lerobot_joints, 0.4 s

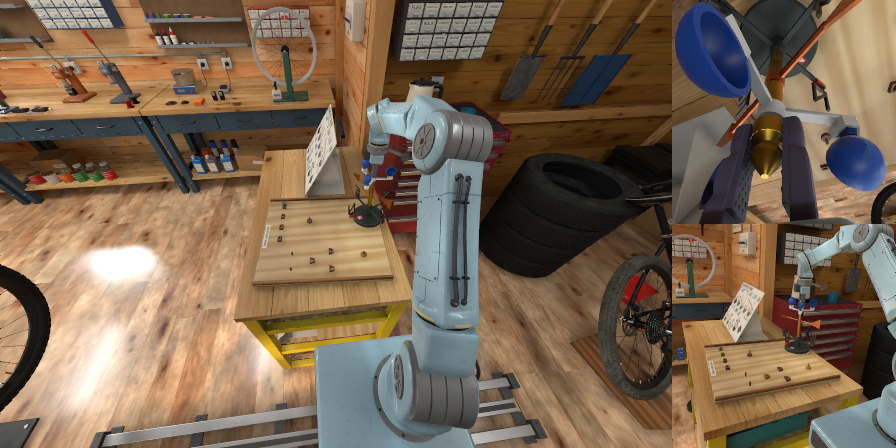R joints 13 41 18 72 -36 81 -94, 664 -35 243, 0 0 -100, -97 24 0, 20. Torso joints 582. Base. Camera 19 175 708, 67 -8 -74, -11 -99 0
{"j1.pos": 13.0, "j2.pos": 40.7, "j3.pos": 17.7, "j4.pos": 72.4, "j5.pos": -35.8, "j6.pos": 81.2, "j7.pos": -94.2, "grip.pos": 27, "t1.pos": 581.9, "forward.pos": 0.0, "left.pos": 0.0, "turn_left.pos": 0.0}

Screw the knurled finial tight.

{"j1.pos": 6.3, "j2.pos": 40.7, "j3.pos": 6.6, "j4.pos": 70.9, "j5.pos": -27.7, "j6.pos": 81.2, "j7.pos": -48.9, "grip.pos": 0, "t1.pos": 581.8, "forward.pos": 0.0, "left.pos": -0.2, "turn_left.pos": 0.0}
